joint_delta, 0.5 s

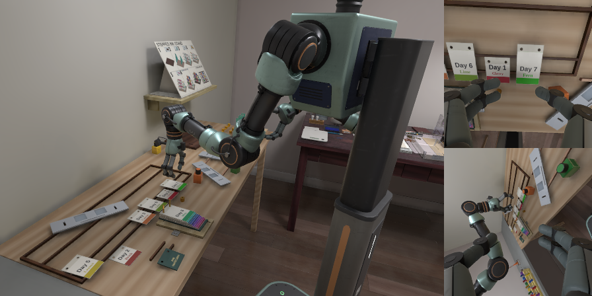R joints -29 12 139 60 -73 130, 331 -74 251, 35 79 -50, -30 -41 -86, 67, tips 0 -43 142, 12 41 143, -12 41 143. L joints 17 0 84 0 -102 114, 509 236 85, -1 0 -100, 40 -92 0, 53, tips 0 36 136, 12 -35 137, -12 -35 137. Torso joints 833. Base. Camera -298 845 615, 63 -68 -39, -72 -69 5

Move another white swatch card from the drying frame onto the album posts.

R499502500502502500499t500500500i500500499m500500500 L543478354478607513503t500502499i500499500m500499500 B500500500
